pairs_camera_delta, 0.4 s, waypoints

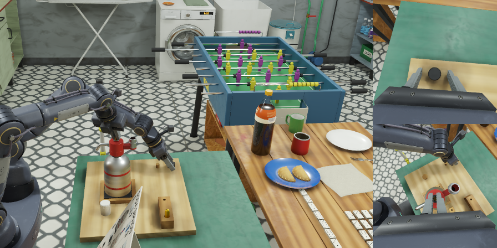R -255 41 1560, 10 57 81, 96 16 -23, 8. L -66 170 1850, 49 73 47, 15 46 -88, 64. Base. Camera 1041, 5 -89 -46

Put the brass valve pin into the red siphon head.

R: position x=+0 y=+0 z=+1 grip=+30 | L: position x=+1 y=+0 z=+0 grip=-40 | base forward=+0 left=+0 turn_left=+0.0
